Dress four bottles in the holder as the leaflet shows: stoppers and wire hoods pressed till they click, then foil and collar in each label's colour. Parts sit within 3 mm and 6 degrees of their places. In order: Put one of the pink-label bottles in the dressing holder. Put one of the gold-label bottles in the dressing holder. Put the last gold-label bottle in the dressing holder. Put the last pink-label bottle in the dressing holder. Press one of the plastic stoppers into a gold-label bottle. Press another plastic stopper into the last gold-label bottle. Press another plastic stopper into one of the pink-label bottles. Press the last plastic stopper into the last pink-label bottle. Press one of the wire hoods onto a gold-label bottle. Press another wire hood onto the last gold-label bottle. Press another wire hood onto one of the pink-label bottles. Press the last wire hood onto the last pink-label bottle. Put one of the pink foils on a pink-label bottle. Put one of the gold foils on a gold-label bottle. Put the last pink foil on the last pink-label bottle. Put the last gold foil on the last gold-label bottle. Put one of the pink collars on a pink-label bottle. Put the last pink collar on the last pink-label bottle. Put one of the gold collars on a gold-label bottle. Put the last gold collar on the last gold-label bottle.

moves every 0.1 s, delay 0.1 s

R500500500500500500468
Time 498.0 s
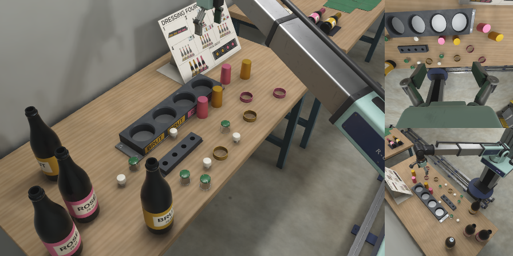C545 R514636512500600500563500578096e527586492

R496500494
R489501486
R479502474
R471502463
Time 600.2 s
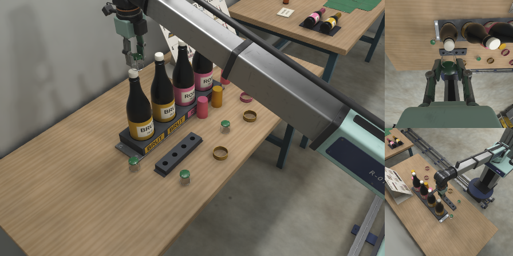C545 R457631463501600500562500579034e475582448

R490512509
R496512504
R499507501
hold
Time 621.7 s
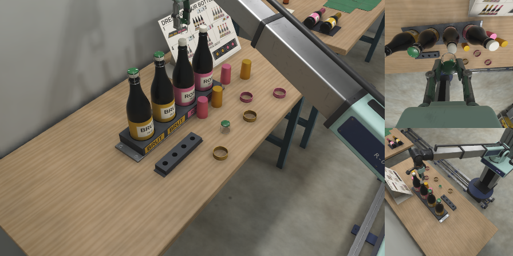C545 R492629510500600500565500576033e506580491

R499520507500497500500
R500515502
hold
hold
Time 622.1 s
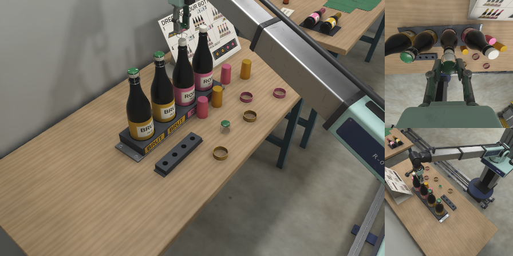C545 R491635512500600500562500578033e506584493

hold
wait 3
R501509500
R501518499
R501526499
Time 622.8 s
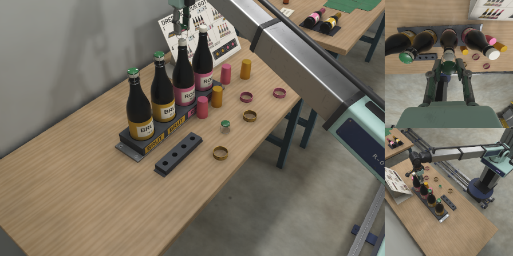C545 R492637512500600500563500578033e507587493

R501528500
R500527500
R500525500
R500521500
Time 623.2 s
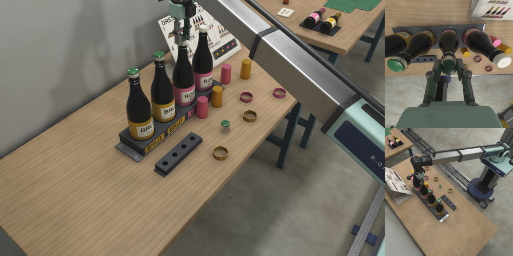C545 R492647512500600500563500578033e507595492

R500517500
R500513500
R500513500
hold
hold
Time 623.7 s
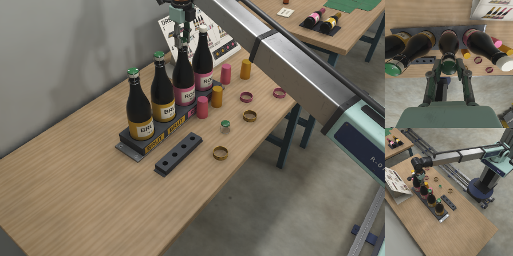C545 R492648512499600501563500578034e507597492

R501508500
R501504500
R501500500
R500498500
R500497500
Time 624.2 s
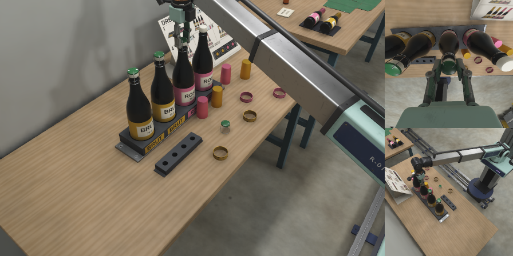C545 R492648512499600500563500578033e507596492

hold
hold
R501497500500500499519
hold
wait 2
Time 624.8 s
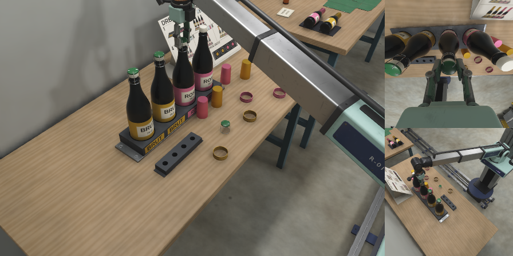C545 R492647512500600500563500578047e507595492

hold
hold
hold
hold
R500490500
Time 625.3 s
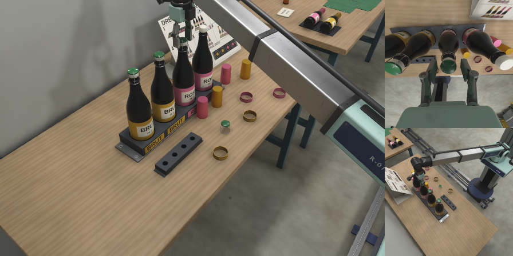C545 R492647512500600500563500578053e507595492

R500480499500501501505
R503476497500502501500
R508482494500503500500
R514497489500504500500
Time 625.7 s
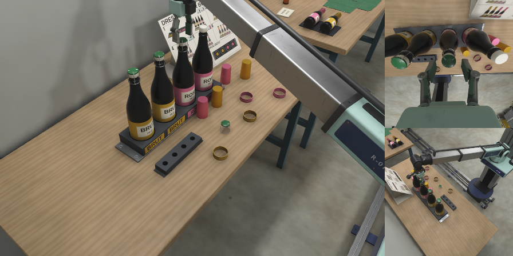C545 R493640511500600500564500577058e508589491

R520513483500505500500
R527528477500507500500
R532537474500509500500
R535541472500511500500
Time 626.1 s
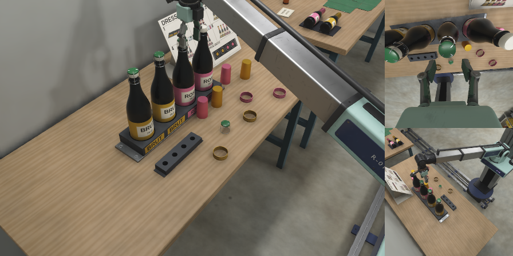C545 R501648504500600500570500572058e516596484

R536542471500512500500
R536543470499512500500
R535543470500512500500
R535543470500512500500
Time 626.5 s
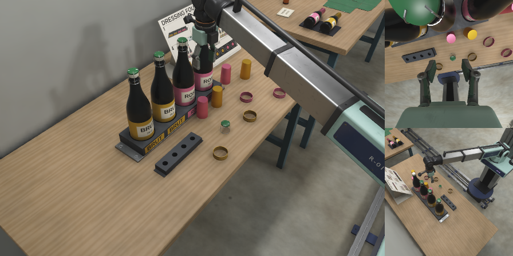C545 R514663493500600500580500561058e528610473

R535544471500513500500
R533547473500512500500
R529550476500512500500
R524554480500512499500
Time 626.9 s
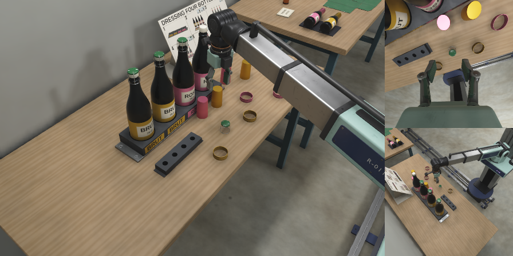C545 R525679484500600500588500548058e540625463

R519556484500511500500
R514555489500510500500
R509551492500508500500
R505541496500506500500
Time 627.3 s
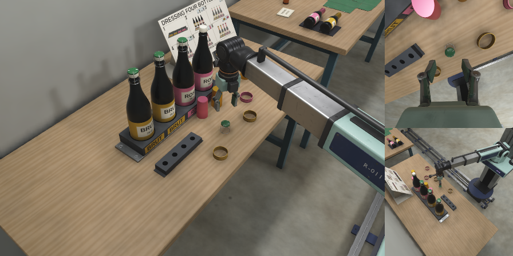C545 R531698479500600500593500537058e545641458

R502529498500504500500
R501516500500503500500
hold
hold
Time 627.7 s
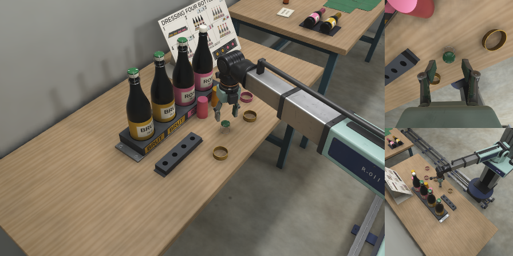C545 R531706479500600500595500533058e545648458

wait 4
R500507500
R500515499
R500523499
R500526499
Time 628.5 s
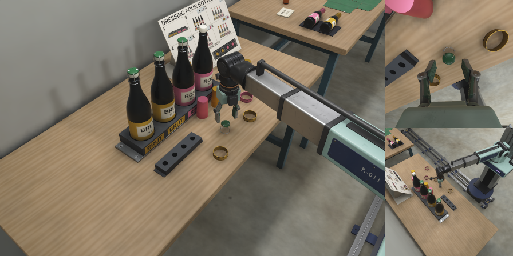C545 R531709479500600500595500532058e545651458

R500523500
R500517500
R500510500
hold
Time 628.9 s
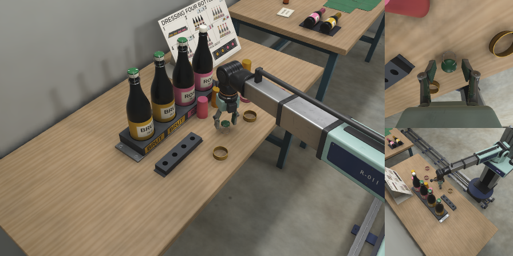C545 R531717479500600500595500532058e545657458

hold
R500500500500500500467
hold
hold
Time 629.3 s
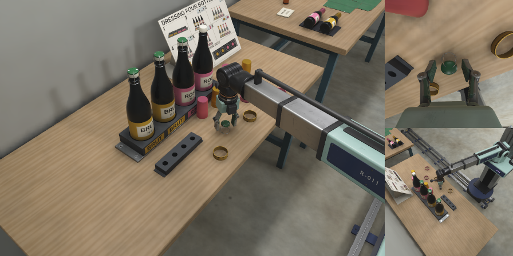C545 R531717478500600500595500532050e545658458

hold
hold
hold
R500489500500499500500
R500476500500498500500
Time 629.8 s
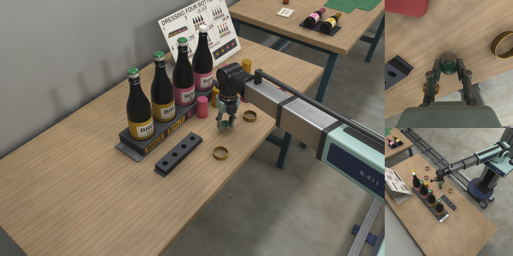C545 R531717478500600500595500533034e545657458

R500458500500496500500
R500447500500494500500
R499439502500492500500
R498436504500491500500
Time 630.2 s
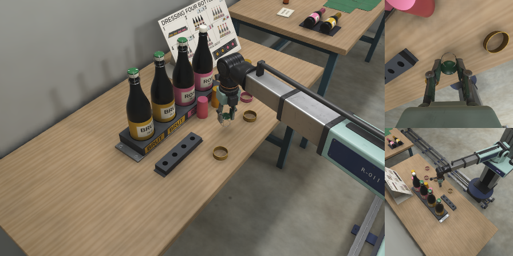C545 R531702479500600500593500537034e545642458

R497435509499491500500
R495435514499491500500
R493437520500490500500
R490439525500490500500
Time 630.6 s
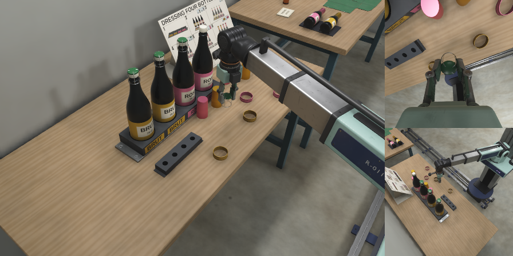C545 R530680482500600500588500547034e544623462

R488443531500490499500
R486446537500490499500
R484451542500490500500
R483454546500490500500
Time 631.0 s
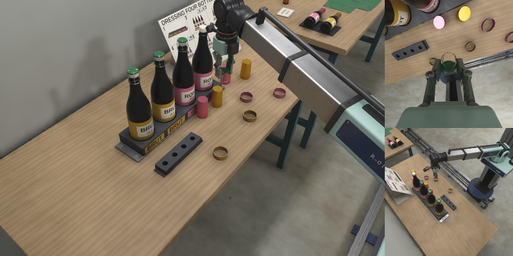C545 R526660493500600500581500558034e539606474

R482459549500490500500
R481462551500490500500
R480464553500490500500
R480464553500490500500
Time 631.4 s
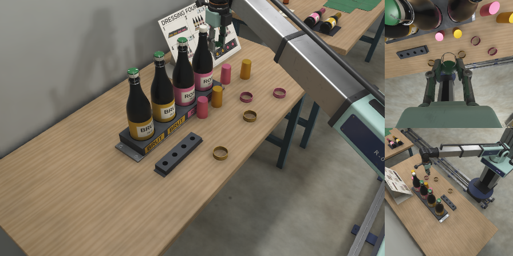C545 R520645510500600500574500567034e532593492

R480466552500491500500
R482469549500492500500
R484477542501494500500
R488487533501495500500
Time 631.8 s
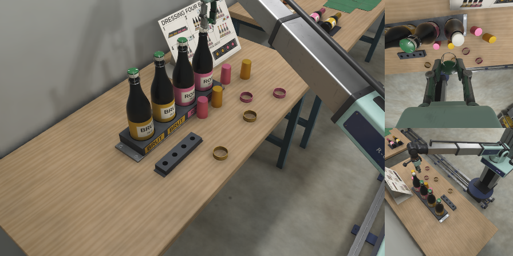C545 R513634528500600499566500575034e525582509

R492501521
R496511512500497500500
R498511505
hold
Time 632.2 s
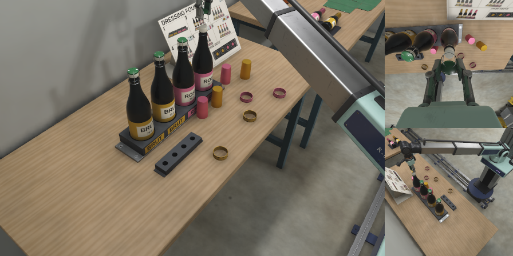C545 R510634535501600500563500578034e522584515

R500502500
hold
hold
hold
